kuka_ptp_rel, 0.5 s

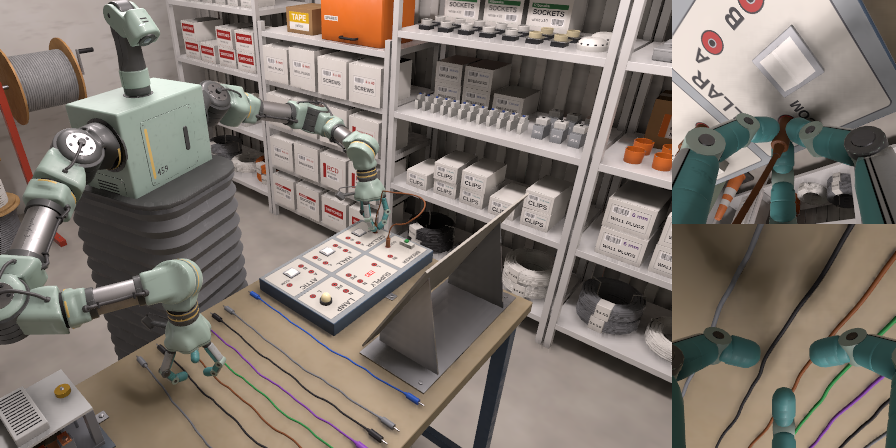R joints 47 60 -64 119 -148 109 128, 386 -309 42, 0 0 -100, 31 95 0, 39, tips 0 -27 133, 25 14 132, -24 14 133. L joints 46 64 -56 103 -138 88 165, 483 381 61, 23 -9 -97, -88 40 -24, 7, tips 0 10 145, 10 -7 145, -10 -7 145. Torso joints 450. Base. Camera 1012 -833 841, -41 76 -50, 88 47 -1

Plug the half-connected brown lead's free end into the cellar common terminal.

R: PTP_REL {A1 -4.27, A2 -1.18, A3 -0.22, A4 -3.32, A5 -1.54, A6 -5.17, A7 0.12}
R: GRIP(24.7)
R: SET_thumb({thumb_x 0.0, thumb_y 3.5, thumb_z 0.0})
R: SET_index({index_x -5.1, index_y -2.5, index_z 0.0})
R: SET_middle({middle_x 5.1, middle_y -3.1, middle_z 0.0})
L: PTP_REL {A1 4.47, A2 3.58, A3 1.29, A4 5.11, A5 1.75, A6 6.40, A7 -0.98}
L: GRIP(19.6)
L: SET_thumb({thumb_x 0.0, thumb_y 15.8, thumb_z 4.6})
L: SET_index({index_x 18.5, index_y -11.2, index_z 7.2})
L: SET_middle({middle_x -18.1, middle_y -11.4, middle_z 7.4})
